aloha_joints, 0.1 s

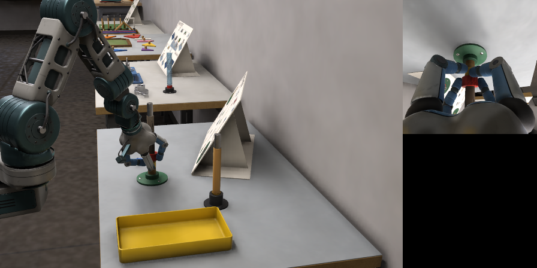R joints 63 -92 25 131 -7 -5 -59, 483 91 71, 37 34 -86, -5 94 35, 37, tips 0 -19 149, 10 0 145, 0 37 156, -37 0 156. Torso joints 547. Base. Camera 106 -1155 642, 38 86 -35, 91 -41 1
[1.100, -1.603, 0.428, 2.287, -0.125, -0.085, -1.025, 0.23, 0.000, -0.019, 0.149, 0.010, 0.000, 0.145, 0.000, 0.037, 0.156, -0.037, 0.000, 0.156, 0.547, 0.000, 0.000, 0.000]

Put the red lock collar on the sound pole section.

[1.103, -1.603, 0.426, 2.290, -0.127, -0.085, -1.028, 0.06, 0.000, -0.022, 0.151, 0.014, 0.000, 0.148, 0.000, 0.010, 0.144, -0.011, 0.000, 0.145, 0.547, 0.000, 0.000, 0.000]
